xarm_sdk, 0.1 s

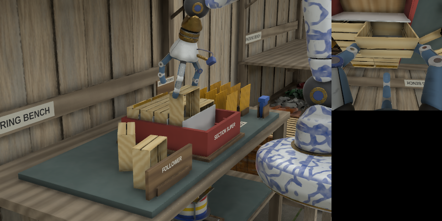R 466 146 1074, 30 -3 -95, 47 87 12, 104, tips 0 -69 146, 58 34 146, -38 22 147. Base. Camera -204 1318 1373, 50 -82 -27, -86 -51 -1
arm.set_servo_cartesian([466.3, 145.5, 1073.9, 172.8, 16.0, 149.8])
arm.set_gripper_position(622)
arm.move_thumb(0.0, -68.8, 146.0)
arm.move_index(58.2, 34.4, 146.1)
arm.move_middle(-37.8, 21.7, 146.5)
base.move(0.0, 0.0, 0.0)

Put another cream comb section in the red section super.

arm.set_servo_cartesian([467.4, 145.1, 1059.6, 172.9, 15.3, 149.3])
arm.set_gripper_position(531)
arm.move_thumb(-1.0, -56.7, 147.6)
arm.move_index(47.0, 18.4, 147.2)
arm.move_middle(-37.3, 21.2, 146.5)
base.move(-0.2, -0.1, 0.0)
